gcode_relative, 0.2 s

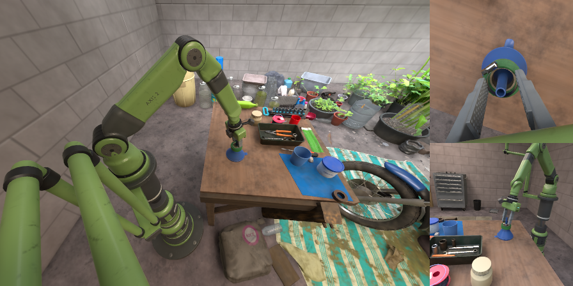R 476 -93 98, 23 -5 -97, -18 -98 0, 41. Camera 50 -419 666, 43 52 -74, 77 -64 0

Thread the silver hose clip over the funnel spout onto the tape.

G91 G1 X-0.1 Y0.0 Z-5.2 A0.0 B0.0 C0.0 S31.7
